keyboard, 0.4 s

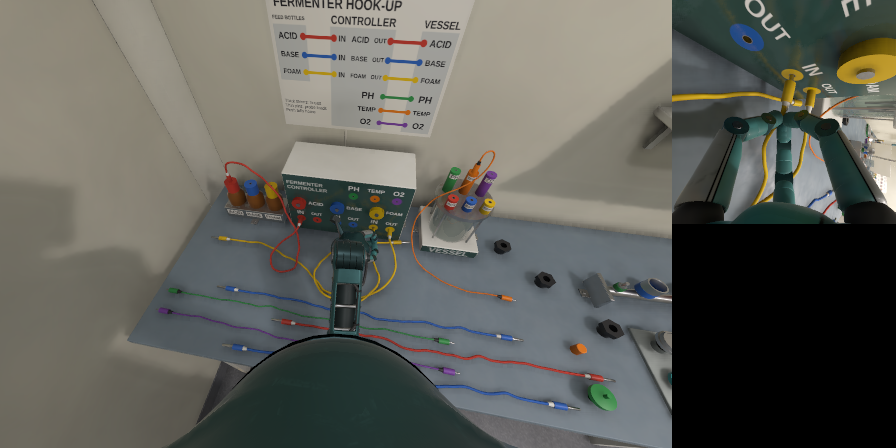R 108 637 421, 60 60 53, 80 -48 -36, 0, tips 0 -10 153, 6 3 151, -7 4 152. Base. Camera 695, 0 79 62, 100 0 0

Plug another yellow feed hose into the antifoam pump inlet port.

> a3 r3 w9 i1 q1 z31 B 0 0 -0.1
